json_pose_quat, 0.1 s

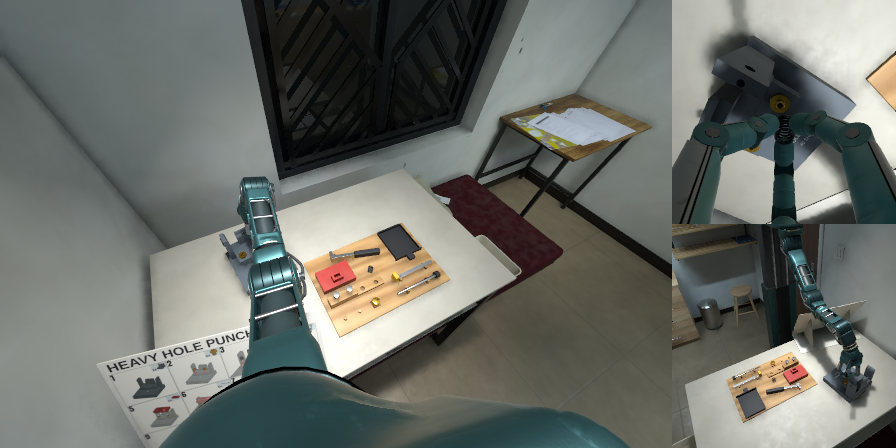R 686 -57 135, -1 1 -100, -98 -19 1, 13, tips 0 -14 152, 13 7 152, -13 8 152. Base. Head -26 50. Camera 99 -34 816, 57 -29 -77, -44 -90 0
{"arm": {"position": [0.686, -0.057, 0.135], "rotation": [0.002, 0.771, -0.637, -0.007], "gripper": 0.013, "thumb": [0.000, -0.014, 0.152], "index": [0.013, 0.007, 0.152], "middle": [-0.013, 0.008, 0.152]}, "base": [0.000, 0.000, 0.000], "head": [-0.461, 0.874]}

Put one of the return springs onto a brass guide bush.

{"arm": {"position": [0.690, -0.053, 0.112], "rotation": [-0.002, 0.771, -0.637, -0.003], "gripper": 0.000, "thumb": [0.000, -0.007, 0.149], "index": [0.004, 0.003, 0.148], "middle": [-0.004, 0.001, 0.147]}}
